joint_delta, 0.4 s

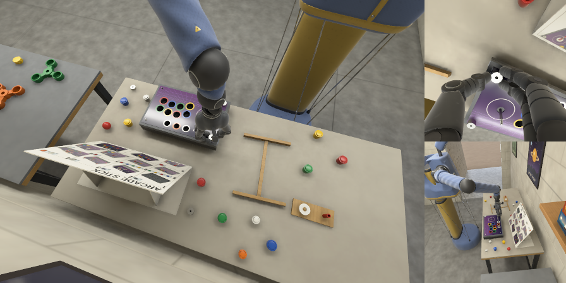R joints 101 46 -127 110 -60 -3 -147, 683 -315 82, -1 0 -100, 46 -89 0, 15, tips 0 -19 177, 15 18 178, -15 18 178. Torso joints 819. Base. Camera 971 -183 765, -36 -17 -92, -40 92 -1

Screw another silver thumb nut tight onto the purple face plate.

R464513551492470487925485t500510496i500493497m500494497 T505
